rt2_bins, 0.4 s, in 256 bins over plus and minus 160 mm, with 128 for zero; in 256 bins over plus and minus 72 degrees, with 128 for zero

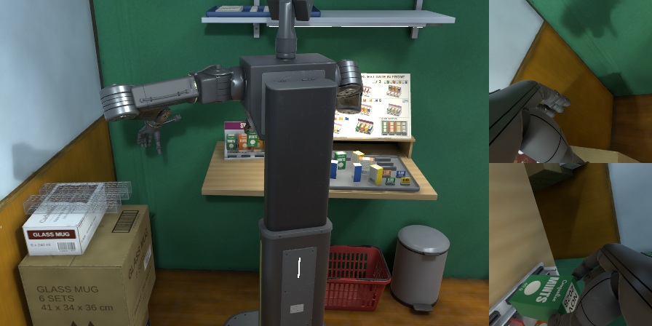R 536 -2 147, 49 -2 -87, 3 100 0, 26, tips 12 12 104, 12 63 105, 5 38 53, -8 36 47, -18 35 43. L 342 430 181, 0 0 -100, -90 -43 0, 81, tips 13 10 103, 18 -89 104, 3 -90 105, -11 -90 102, -24 -88 86. Base. Camera -1270 405 802, 90 -19 -40, -20 -98 0

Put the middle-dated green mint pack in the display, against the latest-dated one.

0 166 172 114 128 129 118 220 128 128 128 128 128 128 128 128 128 128 128 128 128 128 128 128 128 128 128 128 128 0 128 128 128 128 128 128 128 128 128 128 128 128 128 128 128 128 128 128
